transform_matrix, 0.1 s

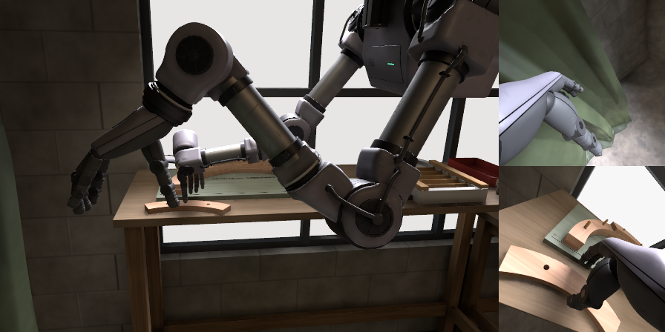R 562 -368 34, 0 0 -100, 4 -100 0, 64, tips 15 7 125, 24 86 126, 5 86 126, -14 87 122, -36 87 109. L 529 328 291, 0 0 -100, -100 0 0, 96, tips 15 12 123, 26 -105 124, 5 -106 125, -16 -106 122, -40 -102 103. Base. Camera 370 834 493, -1 -96 -29, -100 1 1
right matrix: 0.999 0.044 -0.004 0.562 0.044 -0.999 -0.002 -0.368 -0.004 0.002 -1.000 0.034; gripper: 0.064; thumb: 0.015 0.007 0.125; index: 0.024 0.086 0.126; middle: 0.005 0.086 0.126; ring: -0.014 0.087 0.122; little: -0.036 0.087 0.109
left matrix: 0.000 -1.000 0.000 0.529 -1.000 0.000 0.000 0.328 0.000 0.000 -1.000 0.291; gripper: 0.096; thumb: 0.015 0.012 0.123; index: 0.026 -0.105 0.124; middle: 0.005 -0.106 0.125; ring: -0.016 -0.106 0.122; little: -0.040 -0.102 0.103
base: 0.000 0.000 0.000

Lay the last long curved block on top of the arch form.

right matrix: 0.999 0.035 -0.004 0.562 0.035 -0.999 -0.002 -0.369 -0.004 0.002 -1.000 0.032; gripper: 0.065; thumb: 0.015 0.006 0.125; index: 0.024 0.088 0.126; middle: 0.005 0.088 0.126; ring: -0.014 0.088 0.122; little: -0.037 0.088 0.109
